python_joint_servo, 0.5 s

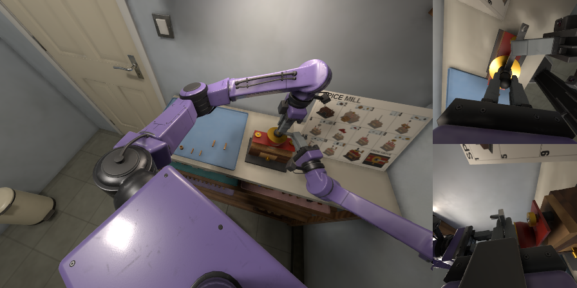R joints 90 36 56 105 132 -46 -111, 572 14 179, 67 74 0, 0 0 -100, 7. L joints 81 22 111 82 -52 -134 -130, 548 75 217, 0 0 -100, -84 -55 0, 24. Torso joints 810. Base. Head 40 58. Camera 102 44 662, 41 34 -85, 64 -77 0
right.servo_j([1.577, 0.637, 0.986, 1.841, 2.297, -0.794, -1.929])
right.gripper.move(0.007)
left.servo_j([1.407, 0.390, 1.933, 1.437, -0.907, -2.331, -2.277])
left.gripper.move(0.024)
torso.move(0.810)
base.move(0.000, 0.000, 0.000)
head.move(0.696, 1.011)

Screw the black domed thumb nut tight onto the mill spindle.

right.gripper.move(0.000)
left.servo_j([1.324, 0.356, 2.051, 1.438, -0.908, -2.468, -2.868])
left.gripper.move(0.000)
